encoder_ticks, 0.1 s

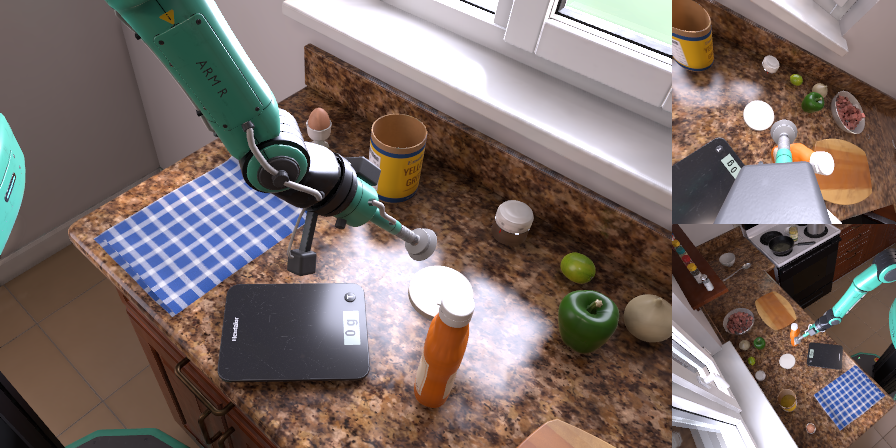R joints -13 30 24 102 -1 -20 -47, 621 132 200, 67 16 -73, 68 -53 51, 40. Torso joints 948. Camera 477 -347 769, 4 67 -74, 100 -4 2
1900,2394,2323,3207,2039,1824,1513,40,948

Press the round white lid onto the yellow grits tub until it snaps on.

1871,2414,2362,3212,2042,1694,1446,40,948
